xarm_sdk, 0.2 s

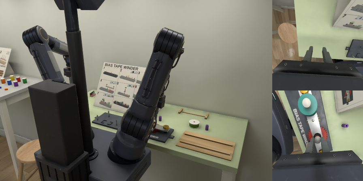R 317 -153 84, 2 14 -99, 98 -17 0, 21. L 355 412 151, 0 0 -100, 0 -100 0, 31. Base. Camera -662 -608 663, 81 46 -37, 48 -87 -2
right.set_servo_cartesian([317.0, -152.6, 84.1, -179.8, -8.0, 80.0])
right.set_gripper_position(159)
left.set_servo_cartesian([354.7, 411.8, 150.7, 180.0, 0.1, -0.1])
left.set_gripper_position(241)
base.move(0.0, 0.0, 0.0)

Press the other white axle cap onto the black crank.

right.set_servo_cartesian([317.0, -153.2, 72.6, -179.9, -8.0, 80.0])
right.set_gripper_position(1)
left.set_servo_cartesian([354.5, 411.7, 150.8, 180.0, 0.1, -0.1])
